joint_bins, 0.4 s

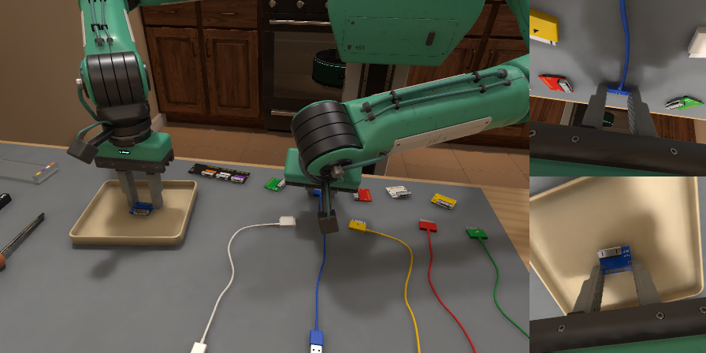R joints 84 65 -98 96 85 -76 31, 576 -435 16, 1 0 -100, 2 -100 0, 34. L joints 76 -6 -92 60 111 -98 65, 494 -138 16, -60 2 -80, -4 -100 0, 25. Torso joints 518. Camera 1005 -147 382, -82 -15 -56, -18 98 0

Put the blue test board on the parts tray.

128 129 129 128 129 128 127 107 128 128 128 129 127 128 129 97 128
